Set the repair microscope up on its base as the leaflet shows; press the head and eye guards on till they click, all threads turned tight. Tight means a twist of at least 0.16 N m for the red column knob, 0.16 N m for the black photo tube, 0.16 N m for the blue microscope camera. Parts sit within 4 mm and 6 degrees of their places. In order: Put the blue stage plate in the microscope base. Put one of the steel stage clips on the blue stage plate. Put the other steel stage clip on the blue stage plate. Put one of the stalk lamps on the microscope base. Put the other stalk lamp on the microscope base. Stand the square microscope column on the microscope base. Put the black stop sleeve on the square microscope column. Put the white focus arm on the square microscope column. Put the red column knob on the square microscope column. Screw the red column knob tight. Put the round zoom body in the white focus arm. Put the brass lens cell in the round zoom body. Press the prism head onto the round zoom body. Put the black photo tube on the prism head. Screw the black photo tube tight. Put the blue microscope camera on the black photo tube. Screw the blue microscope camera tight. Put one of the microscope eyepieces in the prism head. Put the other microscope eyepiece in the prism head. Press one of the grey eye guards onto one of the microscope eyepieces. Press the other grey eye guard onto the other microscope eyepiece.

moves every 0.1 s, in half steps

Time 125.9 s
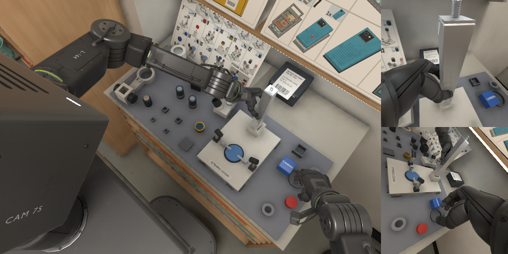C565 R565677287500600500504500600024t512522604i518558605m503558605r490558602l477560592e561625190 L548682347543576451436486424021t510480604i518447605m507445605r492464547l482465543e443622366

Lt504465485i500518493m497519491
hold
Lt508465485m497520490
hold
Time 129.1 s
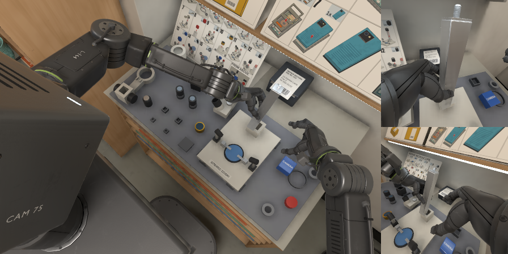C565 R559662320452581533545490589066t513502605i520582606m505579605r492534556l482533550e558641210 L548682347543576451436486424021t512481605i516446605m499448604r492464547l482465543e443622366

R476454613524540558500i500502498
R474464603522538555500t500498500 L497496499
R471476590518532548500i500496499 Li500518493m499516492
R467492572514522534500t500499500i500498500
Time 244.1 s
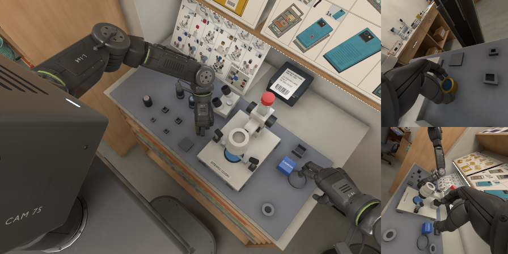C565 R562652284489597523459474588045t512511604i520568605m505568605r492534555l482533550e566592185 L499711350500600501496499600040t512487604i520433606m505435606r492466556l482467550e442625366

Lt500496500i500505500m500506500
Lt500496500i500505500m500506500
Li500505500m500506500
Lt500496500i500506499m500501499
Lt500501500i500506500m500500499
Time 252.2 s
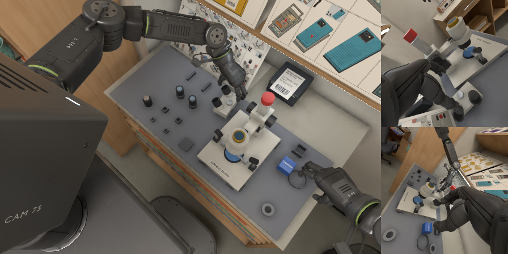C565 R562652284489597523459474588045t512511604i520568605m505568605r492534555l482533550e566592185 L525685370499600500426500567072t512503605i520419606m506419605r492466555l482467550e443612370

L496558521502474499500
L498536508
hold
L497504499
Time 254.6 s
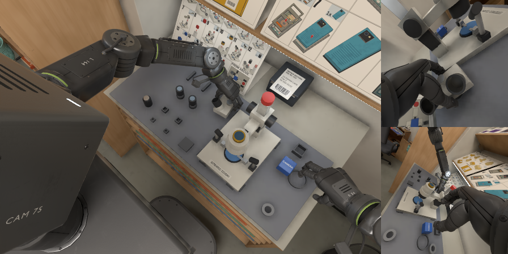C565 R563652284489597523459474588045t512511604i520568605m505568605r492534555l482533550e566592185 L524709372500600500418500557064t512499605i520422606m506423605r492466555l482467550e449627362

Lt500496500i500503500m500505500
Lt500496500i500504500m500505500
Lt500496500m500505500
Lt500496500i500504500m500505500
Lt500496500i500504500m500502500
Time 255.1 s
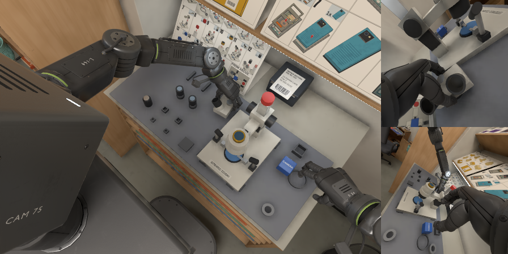C565 R563652284489597523459474588045t512511604i520568605m505568605r492534555l482533550e566592185 L524709372500600500418500557054t512495605i520427606m506428606r492466555l482467550e449627363

Lt500496500i500504500m499500500
Lt500501500i500500499
Lt501490500i500504500m500506499
Lt501479498i499509500m500512498r500500498l500500498
Lt502470495i499514499m500516497
Li499514499r500500497l501500498
Lt502471494i499515498m500516496l501500498
Lr500500498
Lt502471494r500500498l500500498
Lr500500498l500500498
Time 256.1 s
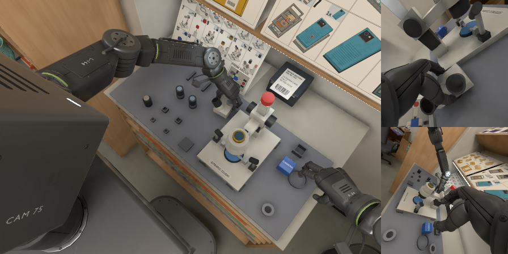C565 R563652284489597523459474588045t512511604i520568605m505568605r492534555l482533550e566592185 L524709372500600500418500557050t512492605i520430605m506429605r492467551l483467546e449627362

hold
Lr500500498l500500498
L497494499
L497474499502492503500
L500446496505482509500r499499499l500499499
L501414490509466515500e483404545
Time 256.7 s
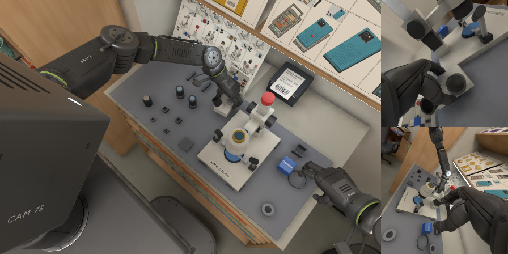C565 R563652284489597523459474588045t512511604i520568605m505568605r492534555l482533550e566592185 L524706372498600501416498554050t512492605i520430605m506429605r492466549l482467544e447624365

L503390482511452522500e499366545
L502376468508440525500
L502372457507434526500r500499499l500499500e524344516
L501374443504430521500e515372505
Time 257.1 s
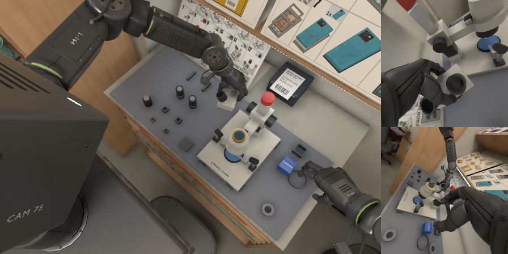C565 R562652284489597523459474588045t512511604i520568605m505568605r492534555l482533550e566592185 L525687368484599504405483525050t512492605i520430605m506429605r491466548l482466543e448599371

L501378433502430515500e503410501
L504386422501428506500e496428498
L503392414502428499500
L502406400504428491500
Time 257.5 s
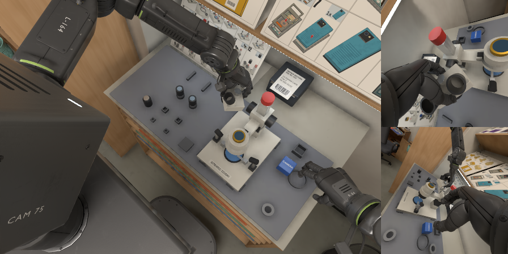C565 R562652284489597523459474588045t512511604i520568605m505568605r492534555l482533550e566592185 L525668356478597497404477484050t512492605i520430605m506429605r492465547l482465543e448585371

L504422387506430482500
L504446380510434478500
L504468380513436476500e578492466
L504488392515444474500e596494453
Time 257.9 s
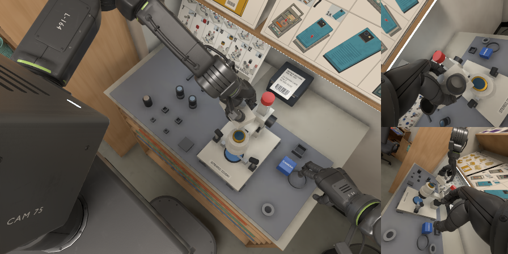C565 R562652284489597523459474588045t512511604i520568605m505568605r492534555l482533550e566592185 L526658339488599495414487451050t512492605i520430605m506429605r492465547l482465543e455580367

L503504409516452476500e601490443
L501518436513466483500e582500450
L498526462508478490500e559512462
L498520482e529514482
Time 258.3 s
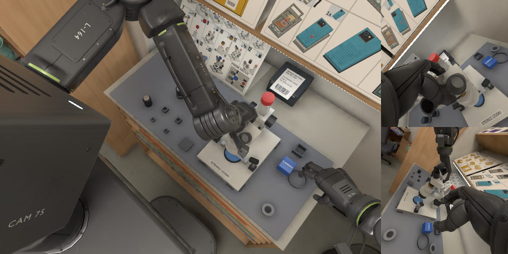C565 R563652284489597523459474588045t512511604i520568605m505568605r492534555l482533550e566592185 L527660324501600502430503429050t512492605i520430605m506429605r492465547l482465543e469580359

L497510495e512508493
Le503502498
hold
hold
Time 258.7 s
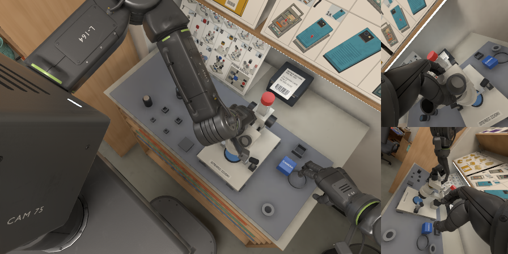C565 R562652284489597523459474587045t512511604i520568605m505568605r492534555l482533550e566592185 L527662324502600503431503427050t512492605i520430605m506429605r492465547l482465543e471581358

hold
hold
hold
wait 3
L494500499499498498500
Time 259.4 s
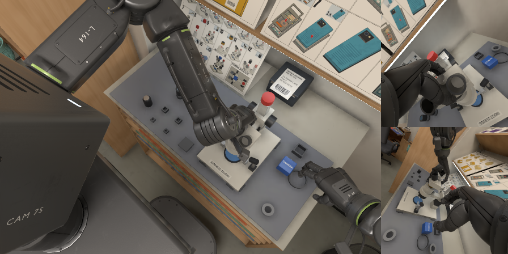C565 R563652284489597523459474588045t512511604i520568605m505568605r492534555l482533550e566592185 L527662324502600503431503428050t512492605i520430605m506429605r492465547l482465543e471581358

L494502499498496497500
L496504500
L496504500
L496504500
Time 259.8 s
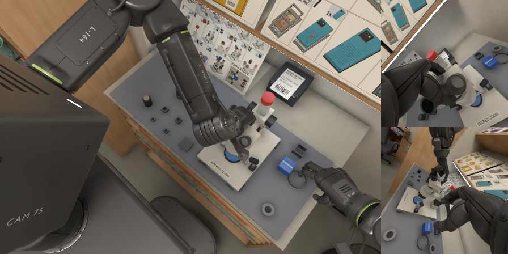C565 R563652284489597523459474588045t512511604i520568605m505568605r492534555l482533550e566592185 L527663323503600502432503426050t512492605i520430605m506429605r492465547l482465543e471582358

L497504499
L497506499
L497508499
L497510499
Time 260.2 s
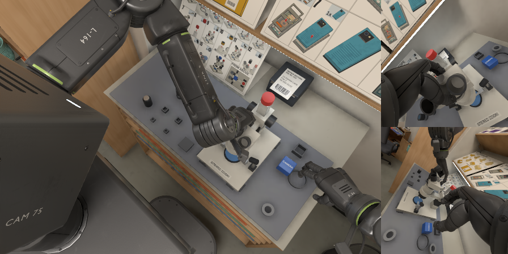C565 R562652284489597523459474587045t512511604i520568605m505568605r492534555l482533550e566592185 L527664323503600502433504426050t512493605i520430605m506430605r492465547l482465543e471583358

L497496499
Lt502470494m499514498r500499499
hold
hold
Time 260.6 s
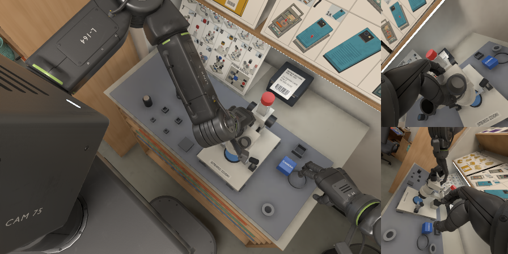C565 R563652284489597523459474588045t512511604i520568605m505568605r492534555l482533550e566592186 L527664323503600502433504426050t512493605i520430605m505430605r492464547l482465543e471583358

hold
L496498500
hold
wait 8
L497494499
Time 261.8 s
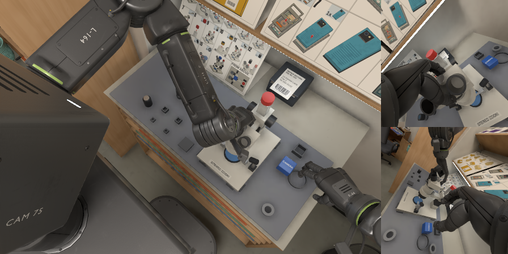C565 R563652284489597523459474588045t512511604i520568605m505568605r492534555l482533550e566592185 L527664324503600502432504426050t512493605i520430605m505430605r492464547l482465543e471583358

L497490499
hold
hold
hold
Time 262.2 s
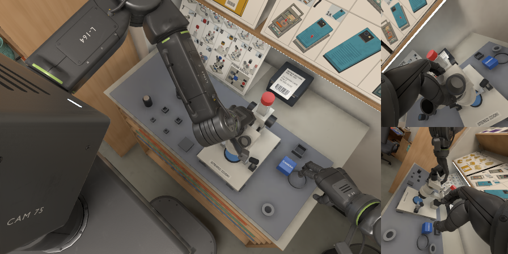C565 R563652284489597523459474588045t512511604i520568605m505568605r492534555l482533550e566592185 L527663323503600502432503426050t512493605i520430605m505430605r492464547l482465543e471582359

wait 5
L497498499501502502500
L498498501502502503500
L498498501502502503500
L497500499
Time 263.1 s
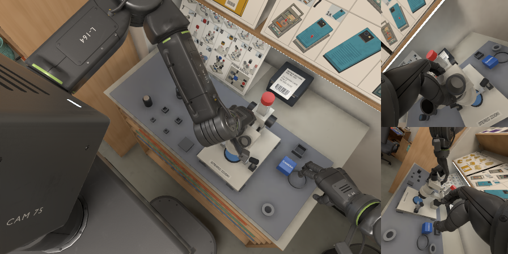C565 R563652284489597523459474588045t512511604i520568605m505568605r492534555l482533550e566592185 L527663324502600503432503427050t512493605i520430605m505430605r492464547l482465543e471582358

L497502499
L497504499
L497506499
L497508499
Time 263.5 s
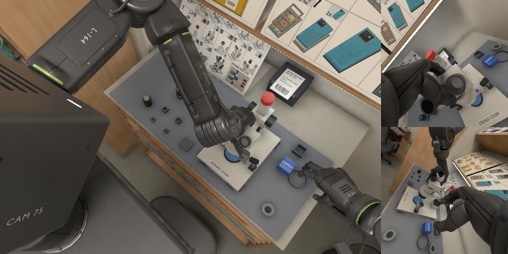C565 R563652284489597523459474588045t512511604i520568605m505568605r492534555l482533550e566592185 L527664324501600503432503427050t512493605i520430605m505430605r492464547l482465543e471583358

L497508499
L497506499
hold
hold
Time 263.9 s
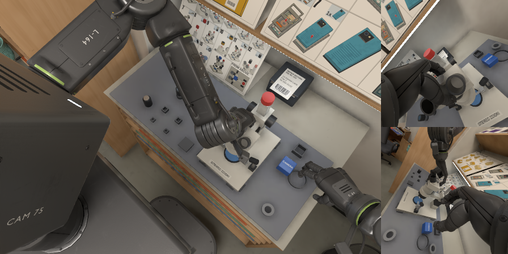C565 R563652284489597523459474588045t512511604i520568605m505568605r492534555l482533550e566592185 L527666324501600503432503427050t512493605i520430605m505430605r492464547l482465543e472584358

hold
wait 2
L497500499500498500500t502463491i498517498m500518496
L497504499500496500500t502462490i498518498m500519495
L496508500t502462489
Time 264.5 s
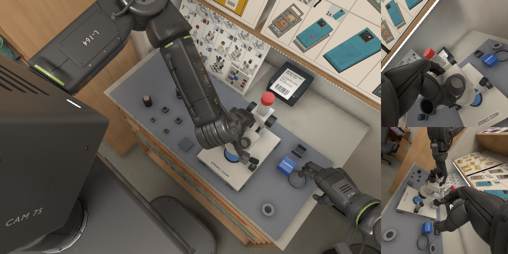C565 R563652284489597523459474588045t512511604i520568605m505568605r492534555l482533550e566592185 L527666324501600503432503427050t512493605i520430605m505430605r492464547l482465543e472584358

L496512500
L497516502
L497518502
L497518502
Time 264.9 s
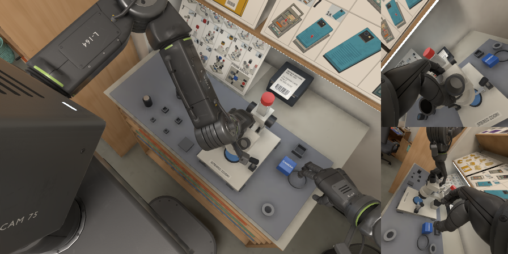C565 R562652283489597523459474587045t512511604i520568605m505568605r492534555l482533550e566592186 L527667323502600503433504426049t511492604i520430605m506430605r492464547l482465543e472585358

L497520502
Lt504462490i499518497
L497516502
L497508502
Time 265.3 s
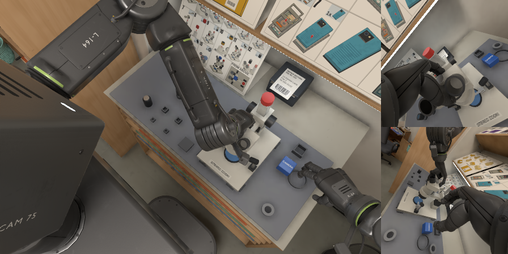C565 R562652284489597523459474587045t512511604i520568605m505568605r492534555l482533550e566592186 L527667323502600503433504426049t511493604i520431605m506431605r492464547l482465543e472586358

L497502502e500496500
L497496502e502492496
L496494500
L496494500
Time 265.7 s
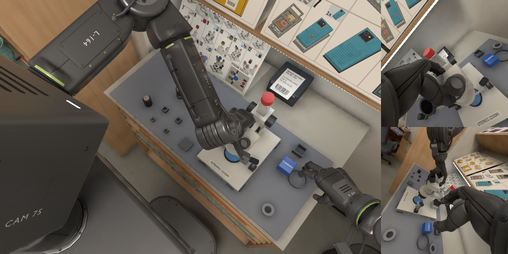C565 R563652284489597523459474588045t512511604i520568605m505568605r492534555l482533550e566592186 L527667324501600503433503426049t511493604i520431605m506430605r492464547l482465543e472585358

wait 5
L494496499
hold
hold
hold
L496500500t502480497i499509499m499510498
Lt500501500i500501500m500501500
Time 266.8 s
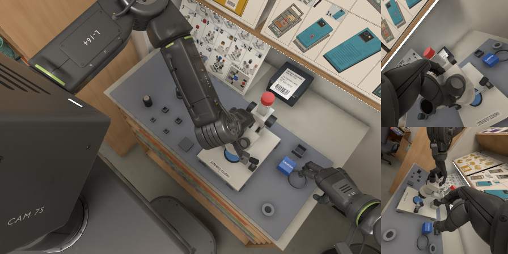C565 R563652284489597523459474588045t512511604i520568605m505568605r492534555l482533550e566592185 L527666324501600503433503426050t512493604i520430605m506430605r492464547l482465543e472584358

Li500499500m500499500
L496498500t500501500i500498500m500499500
Lt500501500i500498500m500498500
L497496499t500502500i500498500m500498500
L497496499t500507500i500493500m500492500r500500502l500500501
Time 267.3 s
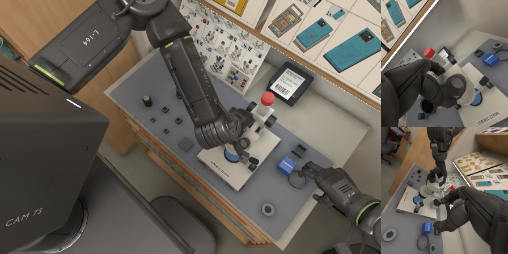C565 R563652284489597523459474588045t512511604i520568605m505568605r492534555l482533550e566592185 L527666324501600503433503426056t512496604i520428605m506427605r492464547l482465543e472584358

L497492499t501504500i500495500m500494500r500501503l500502504
L496472498t501502500i500497500m500497500r500502506e502468492
L496450498t501498500m499501500l500501502e498440489
L496430498r500500503l500500501e493420485
